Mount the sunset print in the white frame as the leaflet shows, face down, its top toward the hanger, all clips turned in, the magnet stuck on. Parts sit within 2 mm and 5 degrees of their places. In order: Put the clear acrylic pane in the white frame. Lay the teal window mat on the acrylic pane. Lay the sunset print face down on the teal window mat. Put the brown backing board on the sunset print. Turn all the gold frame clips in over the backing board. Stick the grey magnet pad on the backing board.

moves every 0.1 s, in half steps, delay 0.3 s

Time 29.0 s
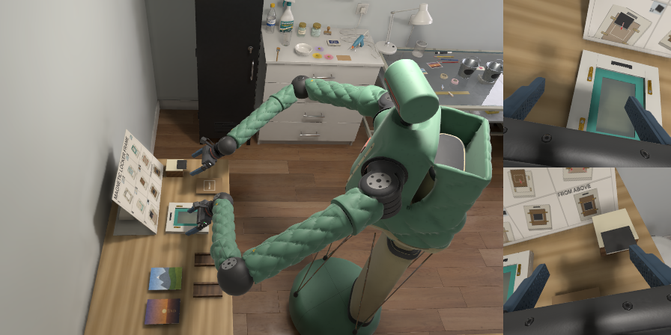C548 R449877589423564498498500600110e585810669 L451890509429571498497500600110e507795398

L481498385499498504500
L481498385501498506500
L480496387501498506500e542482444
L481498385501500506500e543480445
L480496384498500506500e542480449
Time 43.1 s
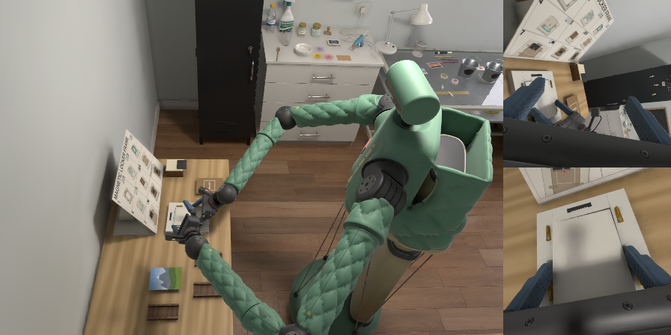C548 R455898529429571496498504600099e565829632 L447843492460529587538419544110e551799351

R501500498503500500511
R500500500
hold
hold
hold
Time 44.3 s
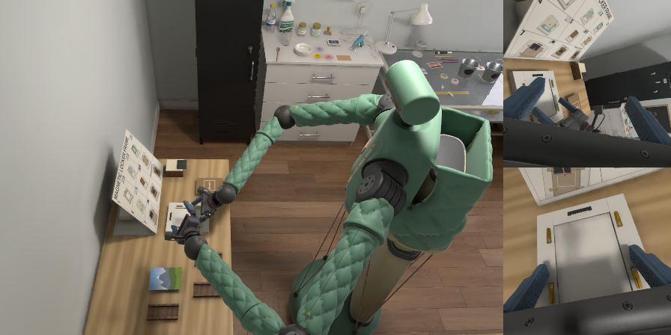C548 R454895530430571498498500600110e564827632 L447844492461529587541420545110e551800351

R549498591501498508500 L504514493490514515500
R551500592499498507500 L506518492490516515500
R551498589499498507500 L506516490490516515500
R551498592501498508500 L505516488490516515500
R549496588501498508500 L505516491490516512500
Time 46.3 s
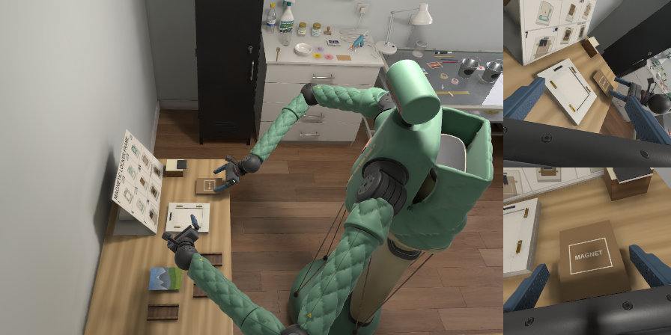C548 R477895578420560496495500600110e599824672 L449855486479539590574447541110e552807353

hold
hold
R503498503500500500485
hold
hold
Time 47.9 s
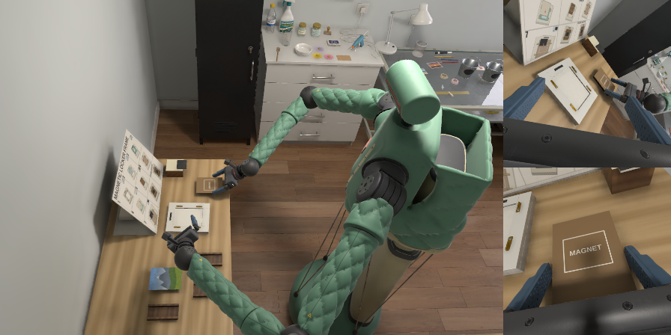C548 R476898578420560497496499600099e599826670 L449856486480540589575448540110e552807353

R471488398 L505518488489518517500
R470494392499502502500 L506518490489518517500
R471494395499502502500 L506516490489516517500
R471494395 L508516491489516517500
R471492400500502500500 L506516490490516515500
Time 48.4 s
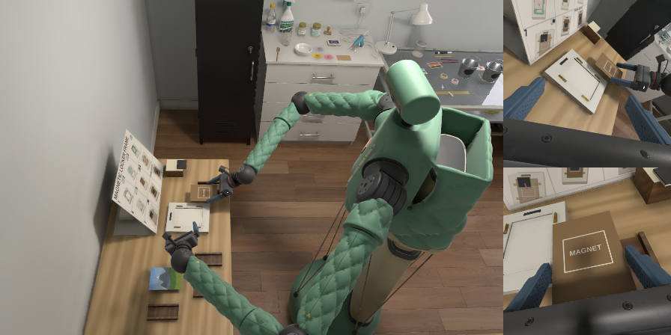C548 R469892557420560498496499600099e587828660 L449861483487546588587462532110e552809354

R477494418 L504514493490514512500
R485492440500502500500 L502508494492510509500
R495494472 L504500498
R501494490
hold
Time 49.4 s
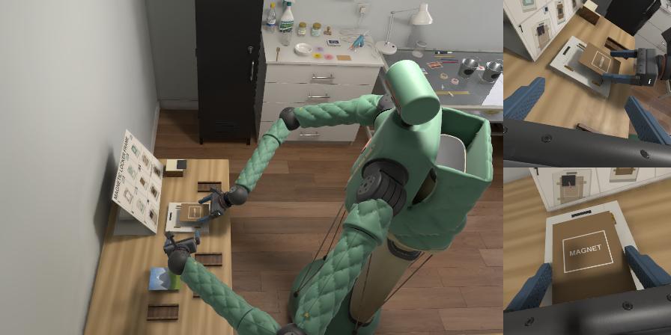C548 R462892529420560499499500600099e571834636 L450866480493553584595477522110e551809355

hold
hold
R492504501498500496500
R477514499495500491500
R470516498493500489500
R472516500493500489500
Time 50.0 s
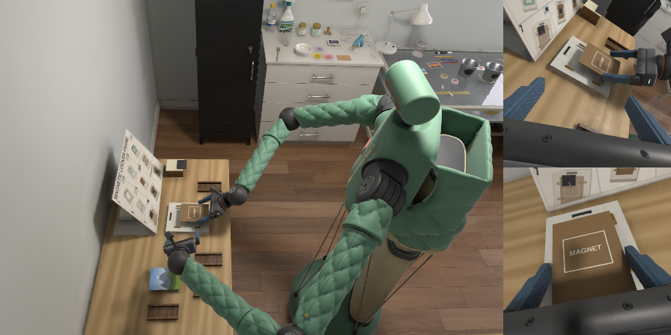C548 R461892529420560499499500600099e571834636 L450866480493553584595477522110e551809356

R484512500
R494510501
R502508501
R502506501
R502502501
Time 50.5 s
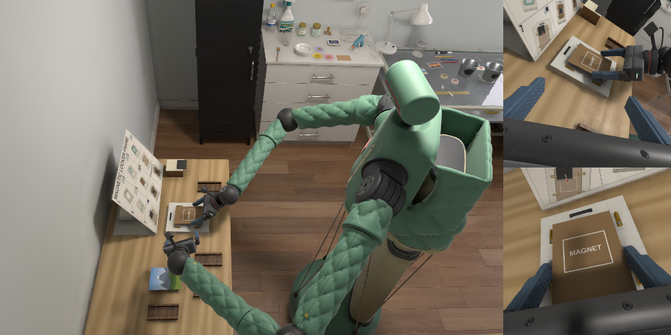C548 R455896529425566497499504600099e568833632 L450866480493553584595477522110e551809356

R501498506
R499498504504500501500
R499500502507500501500
hold
R500498500503500500511
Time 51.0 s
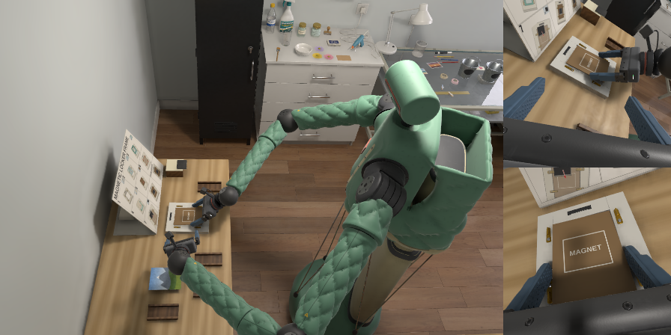C548 R454898529425566496499504600099e568834632 L450866480493553584595477522110e551809356

hold
hold
hold
R503496500
hold
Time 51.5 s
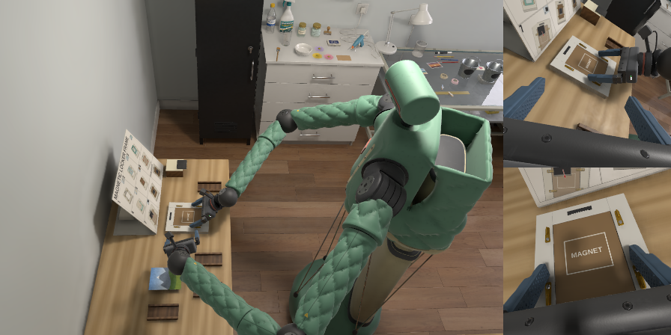C548 R453899529425566499499500600110e567833630 L450866480493553584595477522110e551809356

hold
hold
R506480505499498502500 L504496501499500502494
R514464512500494503494
R534462528499484507500
R557476545495474512500
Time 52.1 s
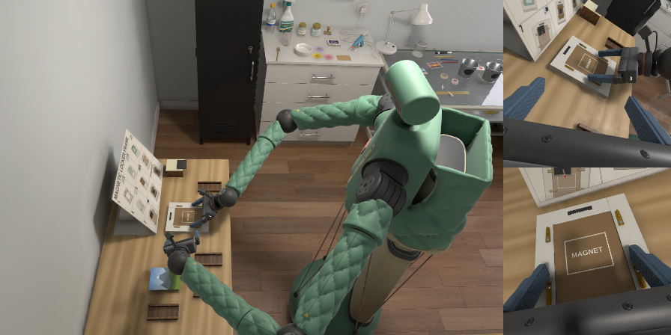C548 R454899529425566499499500600110e567833630 L450866480493553584595477522110e551809356

R571488562494468513500
R577494564494464516500
R577496564494462516500
R580498564494462516500
R581498562494462516500
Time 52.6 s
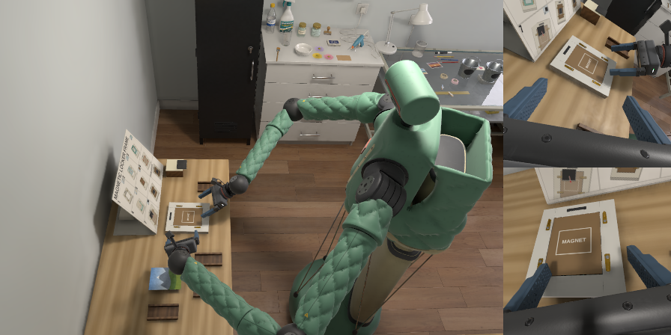C548 R463893538422561485482502598104e576829648 L450866480493554584595478522104e551809355

R579500561494464516500
R578498563496462515500 L502500504
R569496555496462515500 L502502510499502502500
R529496534499462510500 L502512523499504504500
R488500508503462503500 L502524533496508507500
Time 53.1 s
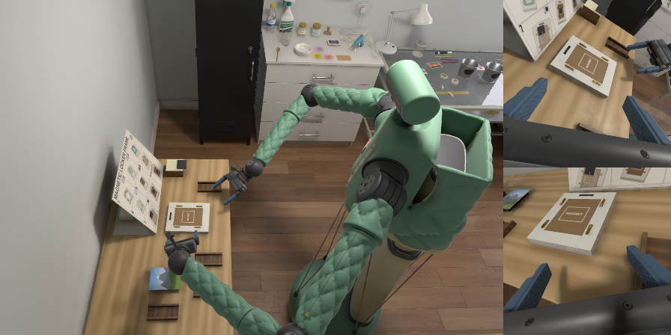C548 R483892555424548456451501587104e600825672 L450866480493554584595478522104e551809355

R451496487508462496500 L501534540494508508500
R437498479511464493500 L502534541494508508500
R434494476512464495500 L503532544495508509500
R435494477512462495500 L505530544494510510500
R434492479512462495500 L510530547494510510500
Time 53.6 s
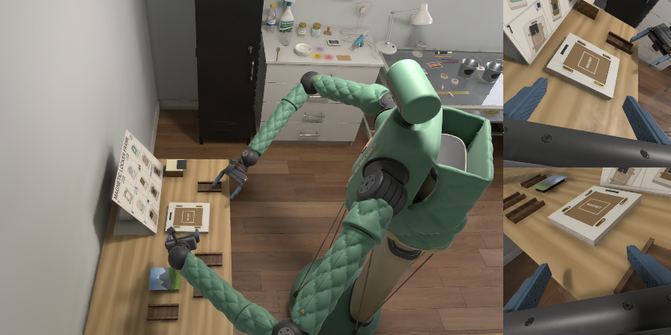C548 R485892560443545431422497563104e597810679 L450872487495556583597483518104e548814360

R434492479511462493500 L507530548492510509500
R437496479511462493500e394454396 L504532545492508509500
R433494478512462495500 L503532547494508510500
R433496478512462495500 L503534544495508509500
R437496479512464495500 L504532545494510508500
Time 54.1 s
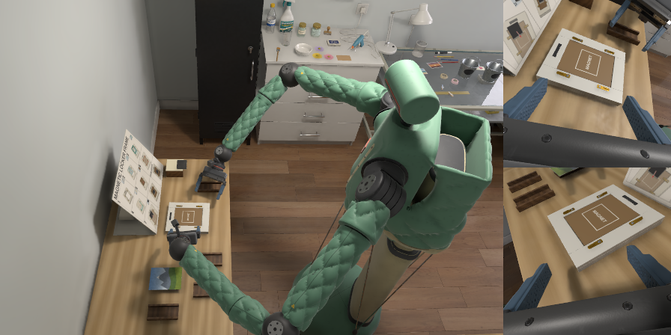C548 R467892554471555421406497533104e567787662 L450882499497560580599492510104e543821369

R449494483509470495500 L505526538494508508500
R462494489508478496500 L504518529495506506500
R483496496504488498500 L503506515
R497496497
hold
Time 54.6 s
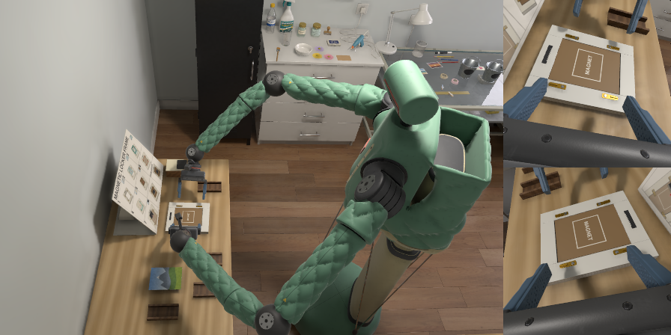C548 R451892548499563422400500502104e548781635 L450891510499564577600499502104e538828378

hold
hold
hold
R504510495 L502510504
R503524490e497554472 L502524510
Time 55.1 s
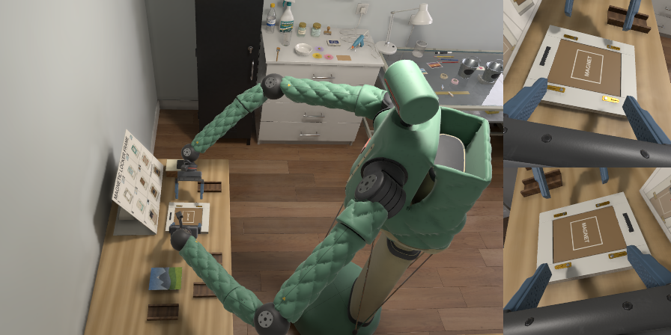C548 R449891548502564423400500498104e545782630 L450891511499565576600500502104e537829379

R503530484e497562466 L504530517
R503526481 L502526520
R504514477 L502516525
R503504474502500501500 L502504525
R504496477 L502498523
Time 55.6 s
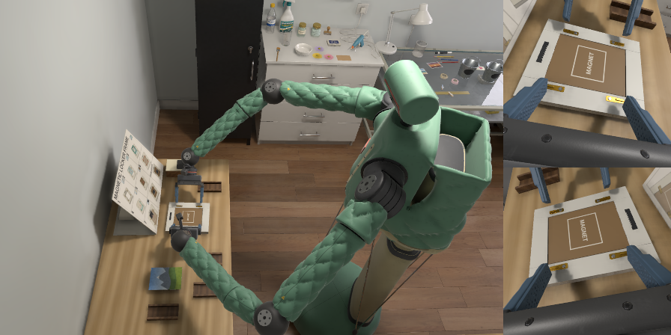C548 R449896546502564423400500498104e546788628 L450896513499564576600500502104e537831382

R503498481 L503498518
R502498491 L504498511
hold
hold
R502496501500500500490 L503496503502500501490
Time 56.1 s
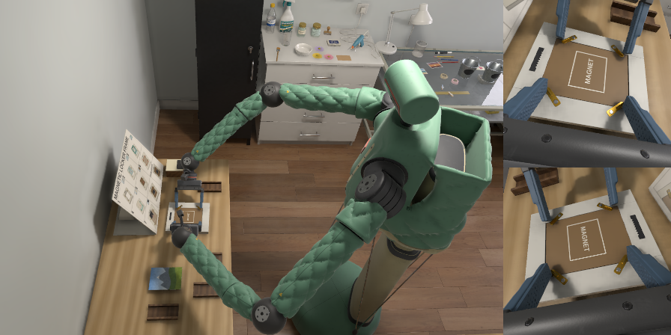C548 R449898540502564423400500498104e544789625 L450898518499564576600500502104e536834386

R502496501500500500490 L502496501502500501479
R504496501499500502482
R504496501
R503496503500500500500
hold
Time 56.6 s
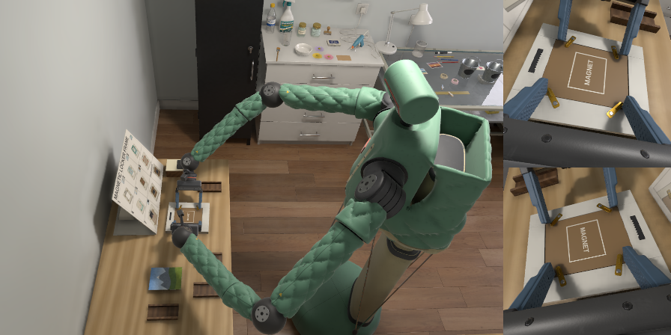C548 R449899539502564423400500498094e544790625 L450899519499564577600500502092e536834386

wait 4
R504496501
hold
hold
hold
R506476505 L503476497
R511460515500504500497 L503456490500498500527
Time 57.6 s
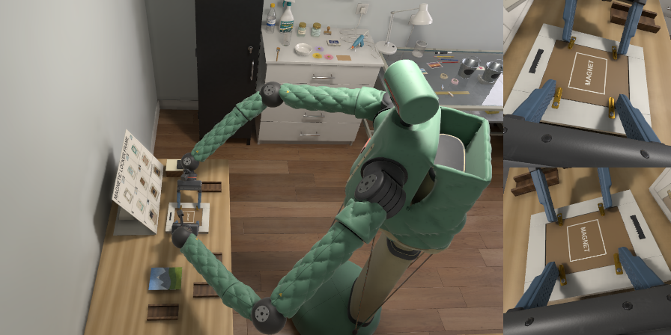C548 R449898539502564423400500498083e545790625 L450899519499564577600500502083e536834386

R525458536500516500500 L503446471
R544470557500528500500e534470575 L506450455
R555480575499536502500e547476591 L503456443
R560488578497538500500e555484590 L503462437
R560494581498540499500 L501466436
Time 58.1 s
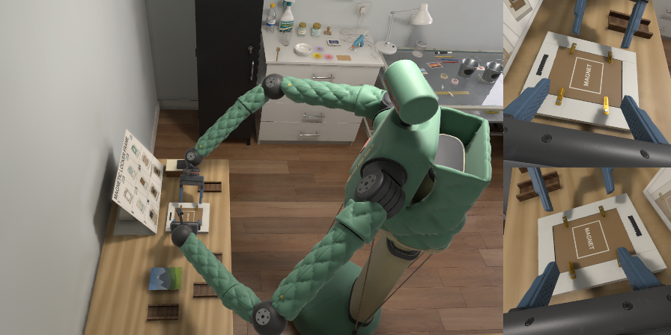C548 R452893544496564424400500506080e547784632 L450891515498564577600500503108e536830382

R558492580500540500500 L501468436
R558494580499540502500 L500468435
R561496580497540500500 L503468434
R560494581498538499500 L504466439
R560494584498540499500 L503466437
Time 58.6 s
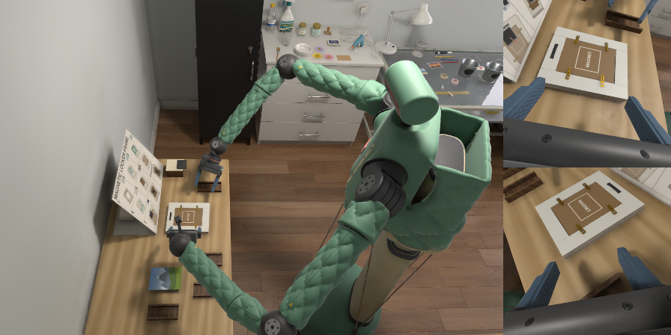C548 R467890565468564430409500541080e563774659 L450882498498564577600500503110e541822370

R560494584500540500500 L501472446
R554494579500540500500 L502480463
R516490568500540500500 L501488480
R471488551500540500500e504510501 L502496494
R424484535500540500500e462504474
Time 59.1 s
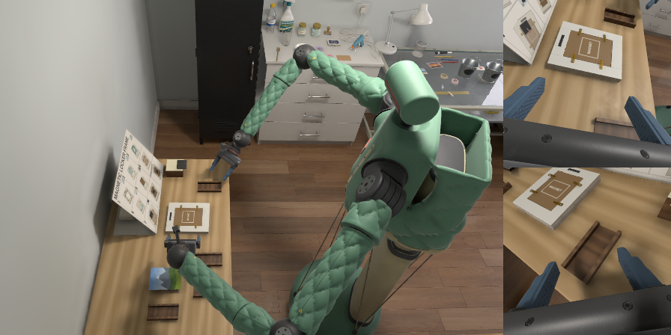C548 R480889585448563443427500568080e584773680 L451875483498564577600500503110e547813360

R400482526500540500500e438498456
R387478523500540500500
R387474523500540500500
R391476524501540498500
R394476524503540500500
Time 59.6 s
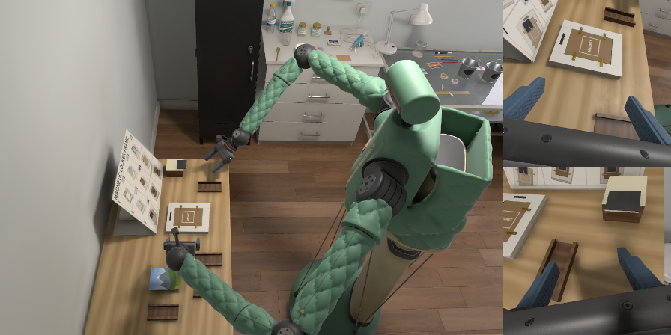C548 R466886598430564468460501592080e584773680 L451874481498564577600500503110e548812359

R409478518502534501500
R433484515502524501500
R465488510500514500500
hold
hold
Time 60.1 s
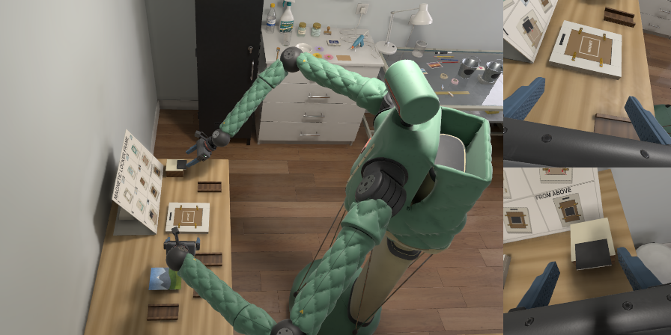C548 R440882603424564493491501600080e567768665 L451874481498564577600500502110e548811359

hold
R503498500
hold
R501500498
R502500501
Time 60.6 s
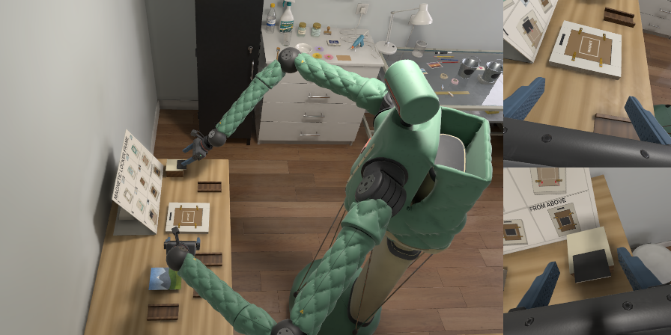C548 R437881604424564496495501600080e564767661 L451874481498564577600500502110e548811359

R502500501
hold
hold
hold
R497508500
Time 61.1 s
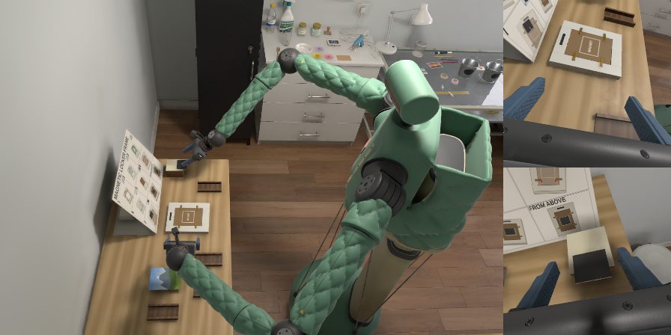C548 R437881604424564496495501600080e564768661 L451874481498564577600500502110e548811359

R492522501
R487536500
R486542498
R492534501502500501500
R497516500
R503504500
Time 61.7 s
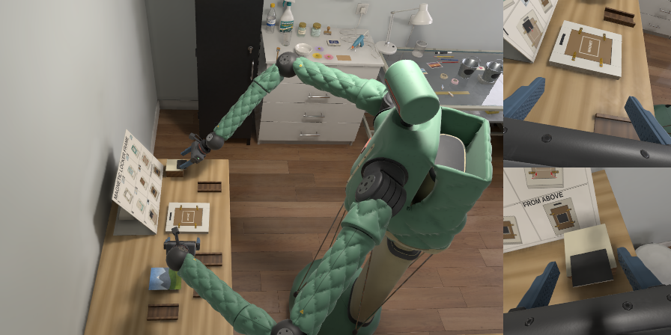C548 R434887604424564496495501600080e562772659 L451874481498564577600500502110e548811359

hold
hold
R503496503500500500471
hold
hold
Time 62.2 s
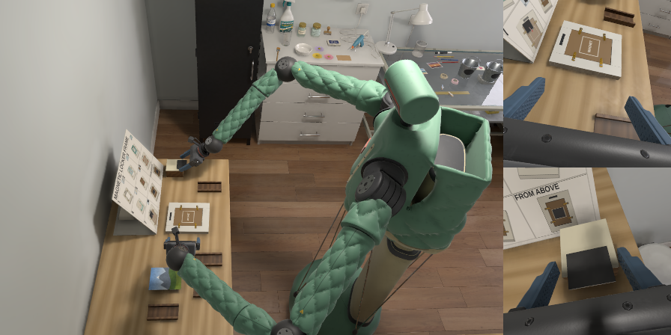C548 R433891603423564496495500600080e561777657 L451874481498564577600500502110e548811359

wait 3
R503498500500500500490
R503496500
R504484495
R507470485
R512470458
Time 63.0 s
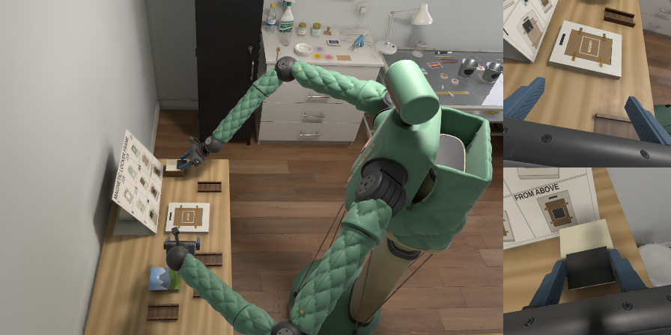C548 R433891603423564496495500600059e561776657 L451874481498564577600500502110e548811359

R519480427
R521490406
R522496401500502500500
R525500396
R525502398
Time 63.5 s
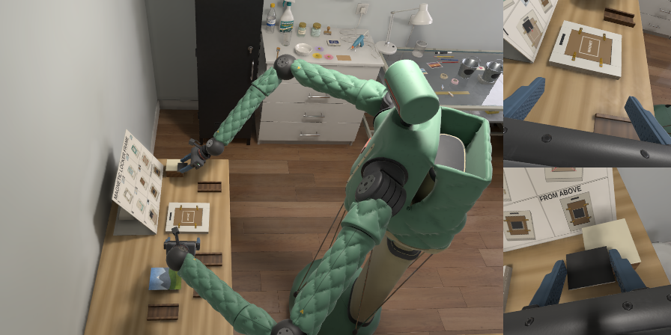C548 R435886592423564496495500600059e559773655 L451874481498564577600500502110e548811359

R526502394
R526500397
R525500396499502502500
R523500397
R525500398
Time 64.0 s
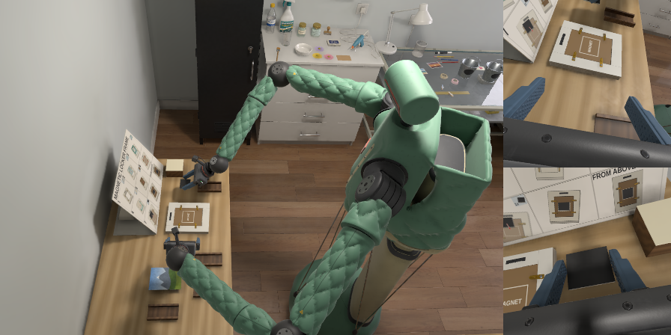C548 R441887568423564497496500600059e553776645 L451874481498564577600500502110e548811359

R525500398e462516424
R521508406e466522425
R514516423e476534435
R510524454500502500500
R504528480
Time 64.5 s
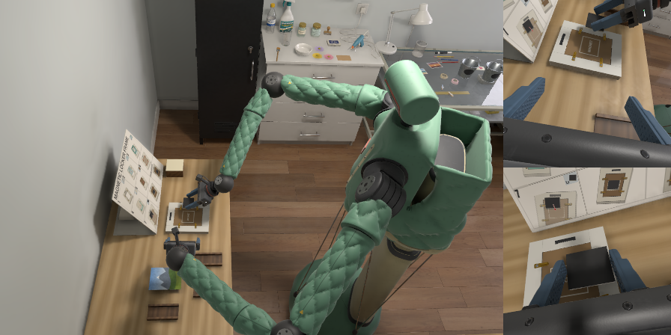C548 R448888538423564497497500600059e545780631 L451874481498564577600500502110e548811359

R501516498500500500500
hold
R504496501
hold
hold
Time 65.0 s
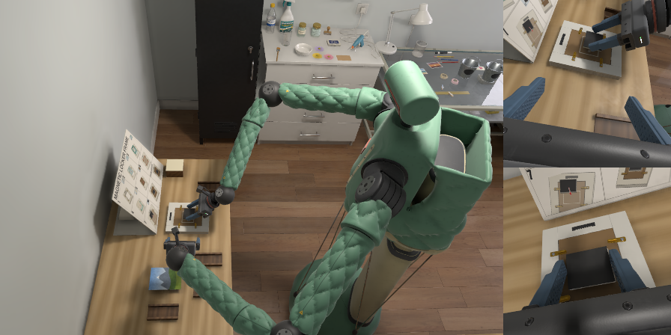C548 R449894529423564498497500600059e542786622 L451874481498564577600500502110e547811359

hold
R503496503
hold
hold
R503496503
hold
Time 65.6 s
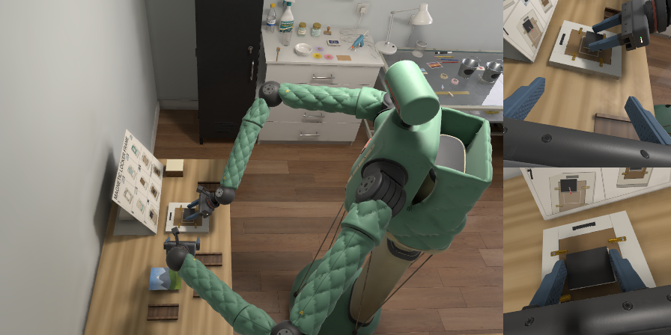C548 R449894529423564498497500600059e542786622 L451874481498564577600500502110e547811359

R502496501
R500500500
R499506502
R499514502
R497520500
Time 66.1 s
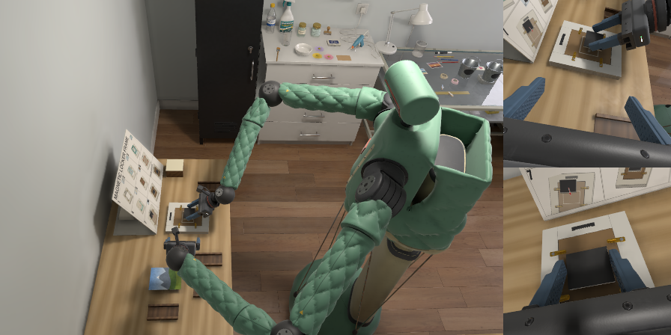C548 R449894529423564498497500600059e542786622 L451874481498564577600500502110e547811359

R497520500
R499512502
R503504500
R503500500
hold
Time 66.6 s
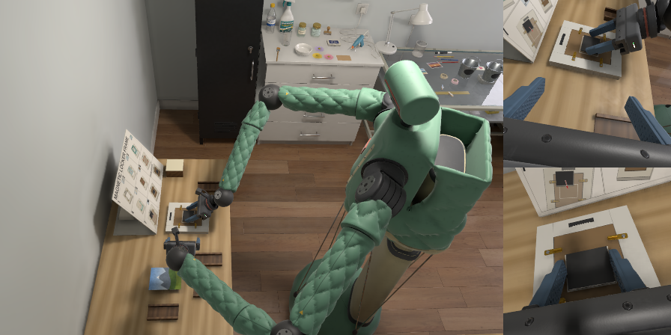C548 R448899529423564498498500600059e543790620 L451874481498564577600500502110e547811359

hold
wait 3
R504498498
R504496498
R503494497
hold
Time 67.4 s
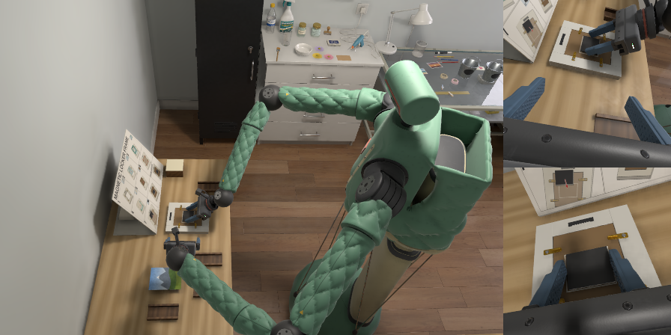C548 R448899529423564498498500600059e543790620 L451874481498564577600500502110e547812359

R503494500
hold
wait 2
R502490501
R502486501500500503500
R503488500
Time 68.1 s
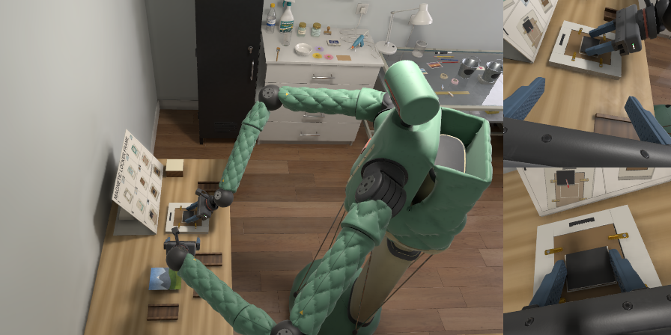C548 R448898529423564498497500600059e543790620 L451874481498564577600500502110e547811359

R504494501499500504500
R502502501
R503510503
R504512501
R504508501
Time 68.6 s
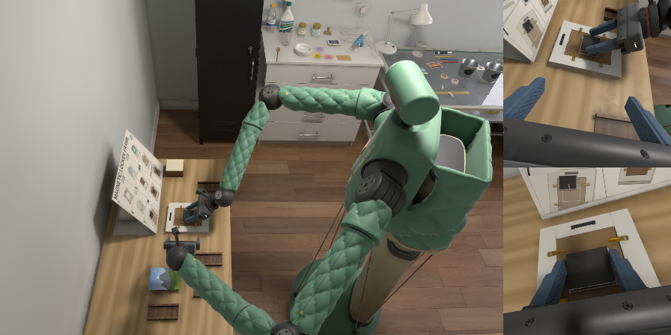C548 R448897529422563498497500600059e543790621 L451874481498564577600500502110e547811359

R503504500
R503504500
hold
hold
hold
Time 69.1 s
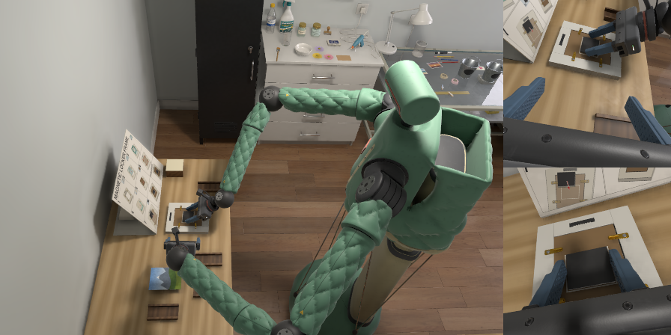C548 R448899529422562498497500600059e543792620 L451874481498564577600500502110e547811359

hold
R503500500
R503498500
R503494500
hold
hold
R504494501
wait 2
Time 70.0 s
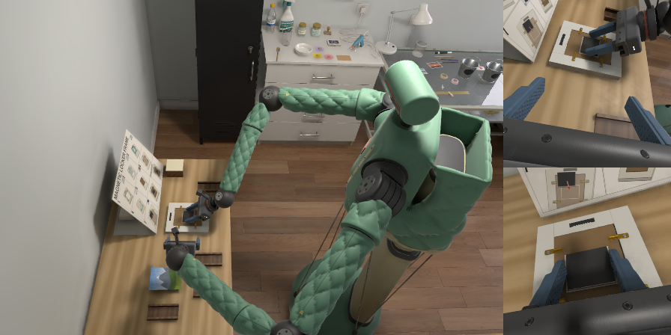C548 R448899529422562498497500600059e543792620 L451874481498564577600500502110e547812359

hold
R502496501500500500516
hold
hold
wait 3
R506488502
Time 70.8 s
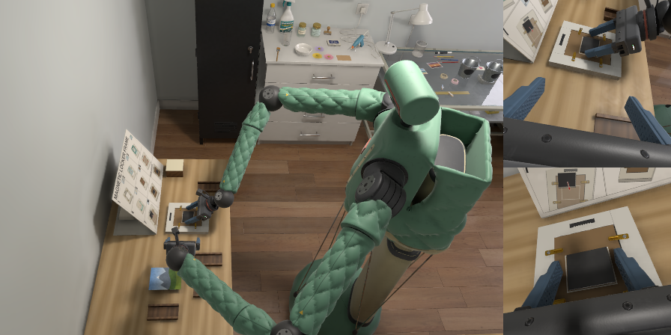C548 R448898529422562498497500600075e543791620 L451874481498564577600500502110e547811359

R512474502
R519450503500500503500
R527428502501500506500e497460513
R536414501499500510535
R545412499500500516500
R543424502499500517500
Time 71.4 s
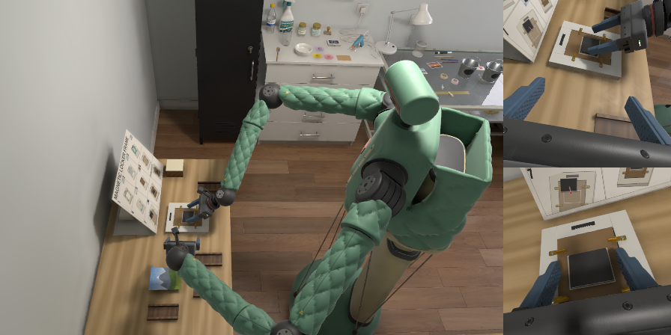C548 R449895529422562498497500600075e543788623 L451874481498564577600500502110e547811359

R531444500500500513500
R519466503501500508500
R508484499
hold
hold
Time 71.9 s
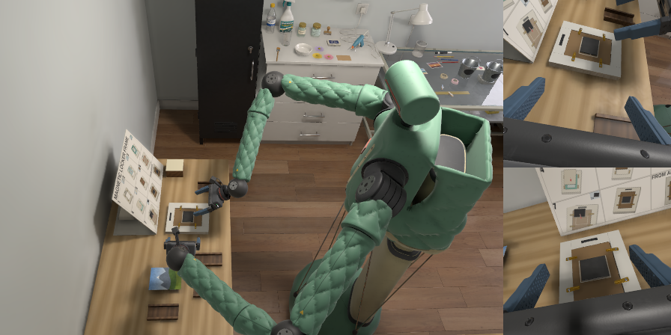C548 R459874529415552498497500600110e545779631 L451874481498564577600500502110e547811359

hold
hold
hold
hold
hold
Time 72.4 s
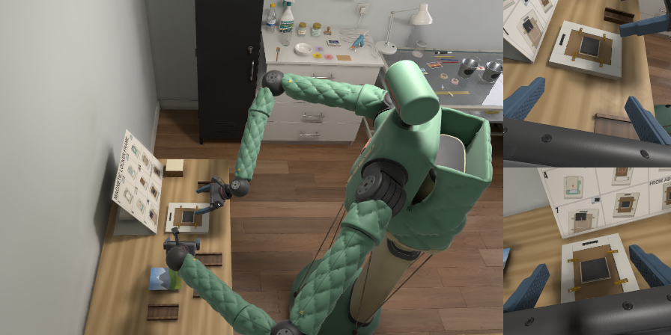C548 R460872529414551498497500600110e545779632 L451874481498564577600500502110e547811359

hold
hold
hold
hold
hold
